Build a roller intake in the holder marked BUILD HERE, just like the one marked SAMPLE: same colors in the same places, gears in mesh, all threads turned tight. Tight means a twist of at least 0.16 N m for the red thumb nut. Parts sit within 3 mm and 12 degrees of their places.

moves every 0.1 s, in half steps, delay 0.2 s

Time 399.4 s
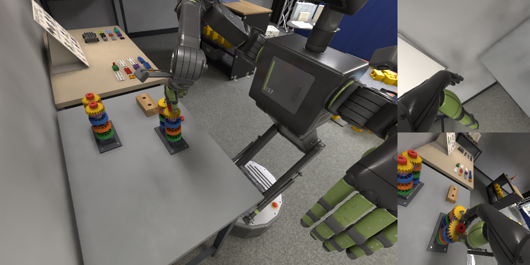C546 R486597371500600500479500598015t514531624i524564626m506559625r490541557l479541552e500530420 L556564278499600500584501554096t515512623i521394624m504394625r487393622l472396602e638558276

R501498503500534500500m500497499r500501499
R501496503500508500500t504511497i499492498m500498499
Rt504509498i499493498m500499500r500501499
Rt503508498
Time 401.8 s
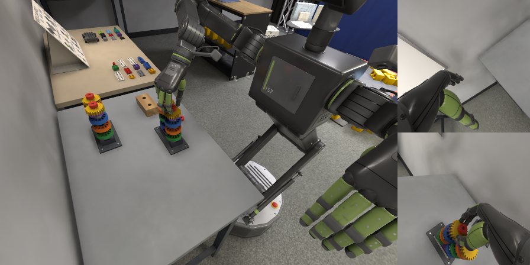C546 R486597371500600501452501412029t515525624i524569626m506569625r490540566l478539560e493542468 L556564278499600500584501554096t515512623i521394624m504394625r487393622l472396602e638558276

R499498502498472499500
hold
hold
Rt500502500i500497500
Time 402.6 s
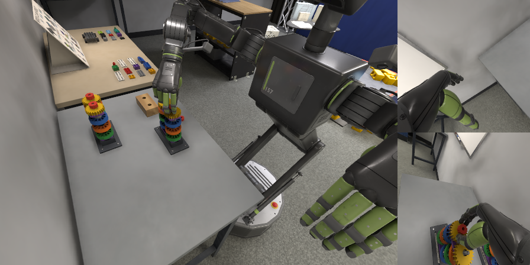C546 R486597371501600500483500401023t515528625i524565626m506567626r490540566l478539560e491550472 L556564278499600500584501554096t515512623i521394624m504394625r487393622l472396602e638558276

R502498501500542500500t500501499i500498499m500498499
R502498504500568500500t501506498i499497499m500497499r500500499l501500499
R502498504500584500500t502512496i499496498m500496497r500500497l501500497
R500498500500590500500t502514496i499495498m500493497
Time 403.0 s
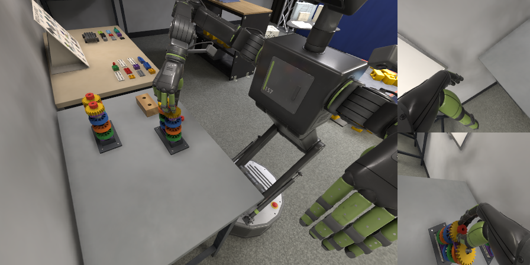C546 R486597371501600501461501408018t514529625i524560626m506564626r490540566l478539560e492548471 L555564278499600500584501554096t515512623i521394624m504394625r487393622l472396602e638558276

R500498500500596500500r500500497e505446428
R500498500500604500500r500500497l501500498
R502498501500608500500l501501498
R501498503500608500500r500500497l501501498e515462395
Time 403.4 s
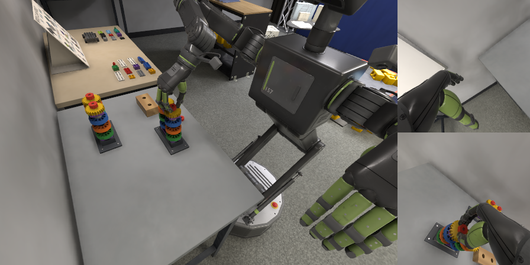C546 R486597371501600501411501455016t515531624i524560625m506564625r490540563l479539557e492539461 L555564278499600500584501554096t515512623i521394624m504394625r487393622l472396602e638558276

R501498503500606500500r500500497l500500498
R501498503502606501500
R501498503503608499500t502512497m499492497r500501497l500500498e526480408
R501498503500608500500e528484421
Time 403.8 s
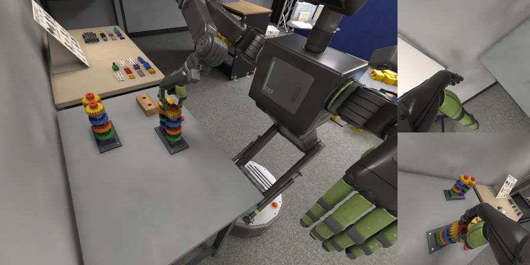C546 R486597371501600500406501533016t515531624i524560625m507564625r490540559l479540554e495530439 L556564278499600500584501554096t515512623i521394624m504394625r487393622l472396602e638558276

R501498503499606502500
R501498503500606500500r499501499l500501499
R500498504500606500500e501522461
R500498504500606500500
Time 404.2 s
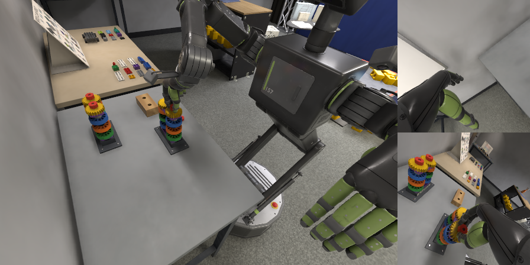C546 R486597371500600500460500592016t515531624i524560625m506564625r490541557l479540552e500529422 L556564278499600500584501554096t515512623i521394624m504394625r487393622l472396602e638558276

R501498503500578500500r500501499l500501499
R502498504500534500500
R502498504
hold
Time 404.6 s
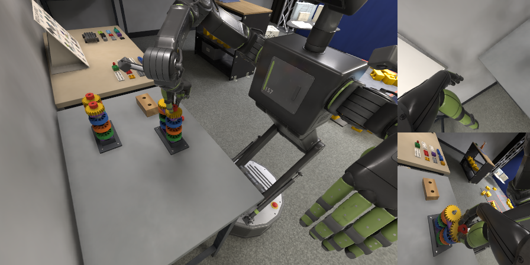C546 R486597371500600501524499597016t515531624i524560625m506564625r490542556l478541551e499534416 L555564278499600500584501554096t515512623i521394624m504394625r487393622l472396602e638558276

Rm500493498r500501500
R501498503498496499500t501505499i499498500m500497499
R501498503498492499500t500499500i500501500m500501500r500499500
R501498503500472500500t500498500i500502500m500502500r500499500
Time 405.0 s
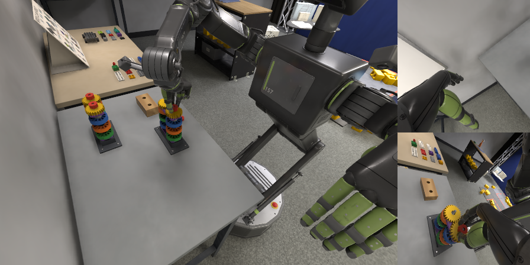C546 R486597371500600501524499597016t515531624i524560625m506564626r490542556l478542551e499534416 L556564278499600500584501554096t515512623i521394624m504394625r487393622l472396602e638558276

R501498503500440500500t500496500i500504500m500504500
R502498501500414500500t500496500i500504500m500504500e509476515
R501498503500400500500m500502500
R501496503500394500500i500503500r500500501l500500501
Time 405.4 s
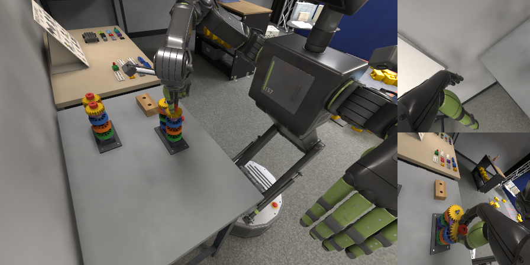C546 R486597371501600500492500600022t515528624i524563625m506567626r490542556l478542551e499533417 L556564278499600500584501554096t515512623i521394624m504394625r487393622l472396602e638558276

R501498503499392502500i500503500r500500503l500499504
R501498503499392502500r500499503l500499503e494484567
R501498503500394500500r500499507l501498505
R503498502500394500500
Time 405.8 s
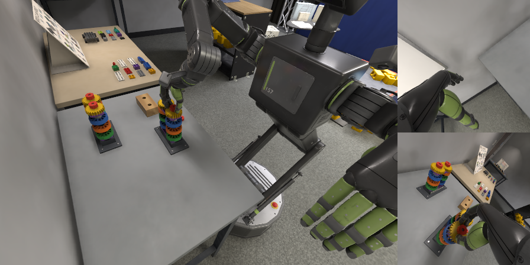C546 R486597371500600500422500563027t515526624i524567625m506569626r490541558l478541553e499528426 L556564278499600500584501554096t515512623i521394624m504394625r487393622l472396602e638558276

R503498502498392499500l501499504
R501498503498392499500r500500502l500500502e485530605
R500498504500394500500r500500502l500500502
R502498504500398500500
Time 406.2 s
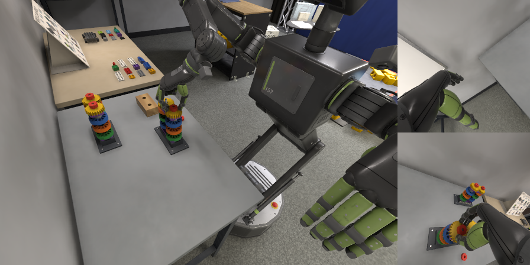C546 R486597371501600500401501486027t515526624i524568625m506569626r490540564l479539558e495530446 L556564278499600500584501554096t515512623i521394624m504394625r487393622l472396602e638558276

R501500503498404499500
R499498502498410499500
R498498503498416499500e498540541
R500498504498418499500e492548525
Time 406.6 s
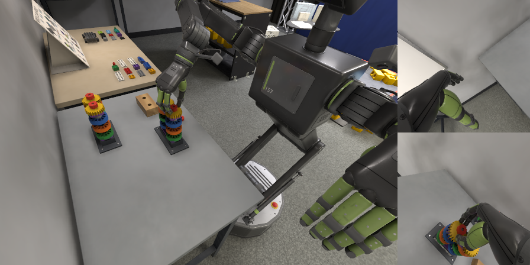C546 R486597371500600501438501421027t515526624i524568625m506569626r490540566l478539559e493540465 L556564278499600500584501554096t515512623i521394624m504394625r487393622l472396602e638558276

R501498503498440499500
R499500502498472499500
hold
hold
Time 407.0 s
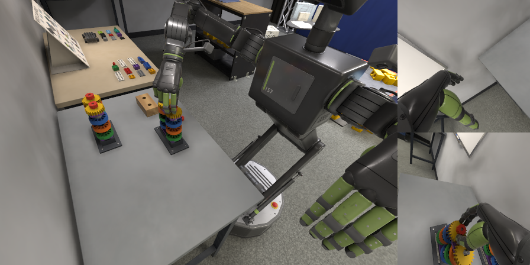C546 R486597371500600500484500401027t515526624i524568625m506569626r490540566l478539559e491549471 L555564278499600500584501554096t515512623i521394624m504394625r487393622l472396602e638558276

hold
hold
R501498503502504501500t500505500i500495500m500494500
R501498503502506501500
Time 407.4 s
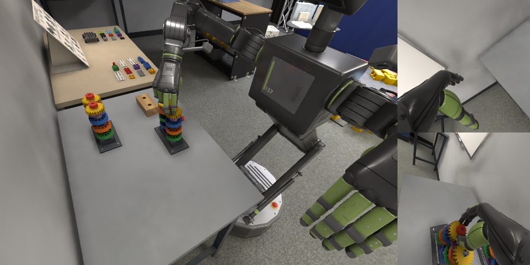C546 R486597371500600500485500401027t515526624i524568625m506569626r490540566l478539559e491550472 L556564278499600500584501554096t515512623i521394624m504394625r487393622l472396602e638558276

R502498501500508500500i500495500m500494500
R503498502500516500500t500499500i500495500m500494500
R502498504500542500500t500503499i500499500m500498499
R501500503500568500500t501509498i499498499m500497498r500500499l500500499
